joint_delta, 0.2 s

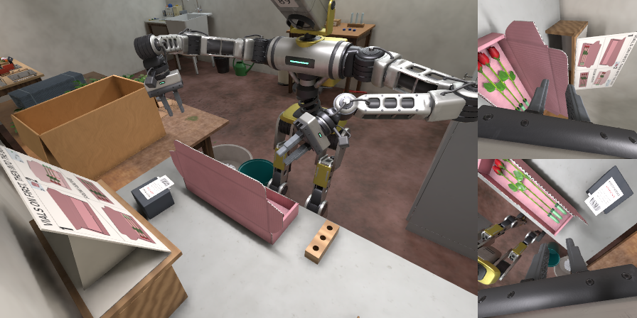R joints 108 37 -94 67 -71 102 -19, 524 -234 1154, -7 13 -99, 77 -62 -14, 30. L joints 78 71 -84 134 36 -43 -39, 476 165 1090, 78 -41 -47, 36 -32 88, 30. Torso joints 462. Base. Camera 955 456 1535, -56 -55 -62, -64 77 -11

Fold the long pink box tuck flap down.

R476506506449545495623500 L560463508413723416454500
